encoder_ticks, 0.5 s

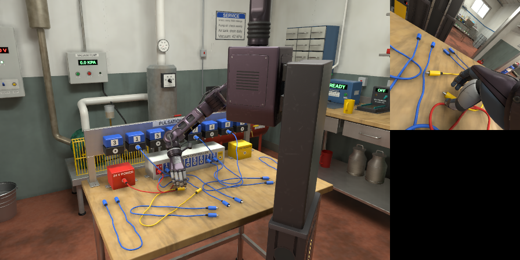R joints 59 26 -106 66 -59 63 74, 367 -77 855, -14 -2 -99, -65 75 8, 28, tips 13 19 104, 17 60 106, 3 60 106, -11 61 102, -23 61 92. Torso joints 834. Base. Camera -225 844 1414, 48 -83 -28, -86 -50 0
2715,2348,840,2799,1381,2760,2884,28,13,19,104,17,60,106,3,60,106,-11,61,102,-23,61,92,834,0,0,2048

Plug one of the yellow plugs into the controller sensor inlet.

2680,2301,851,2714,1386,2760,2842,29,12,18,105,18,60,106,3,60,106,-10,61,102,-24,62,92,834,0,0,2048
